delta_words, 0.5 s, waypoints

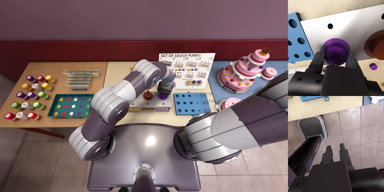R 411 563 133, 0 100 0, 100 0 0, 21. L 139 752 410, 0 100 -1, -94 0 35, 53. Base. Head 0 62. Camera 881, 0 88 47, 100 0 0

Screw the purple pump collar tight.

R right 0 L right 0 cw 1 open 12 B500500500
